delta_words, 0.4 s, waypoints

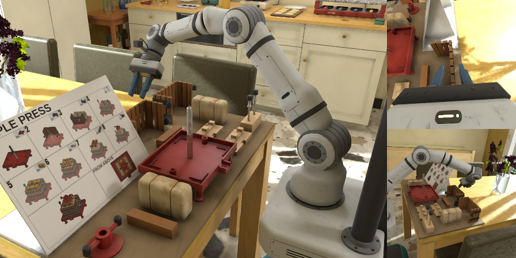R -194 463 1146, -32 73 -61, -89 0 46, 36. Camera 625, 0 46 89, 100 0 0

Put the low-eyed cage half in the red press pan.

R left 17 down 62 near 35 tipaway 0
